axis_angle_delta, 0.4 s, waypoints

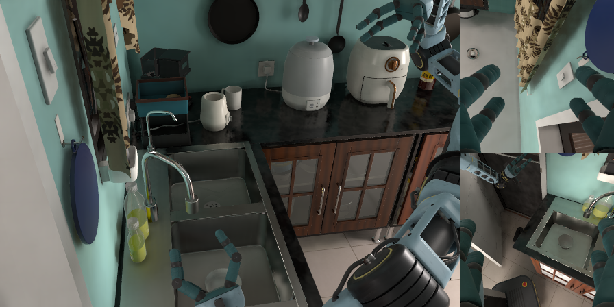R 320 -60 801, 21 82 -53, 95 -29 -8, 112, tips 19 -66 131, 19 66 131, -19 66 131, -19 -66 131. L 408 521 560, 72 -33 60, 57 78 -25, 70, tips 18 43 131, 19 -43 131, -19 -43 131, -19 43 131. Camera 69 896 1106, 48 -67 -57, -81 -59 0

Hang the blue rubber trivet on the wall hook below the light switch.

right position: 0.0 0.0 0.0; rotation: 0.51 -0.85 0.12 0.1
left position: -0.2 0.0 0.1; rotation: 0.20 -0.78 -0.59 0.6; gripper: 7.0; thumb: 0.0 0.0 0.0; index: 0.0 0.0 0.0; middle: 0.0 0.0 0.0; ring: 0.0 0.0 0.0
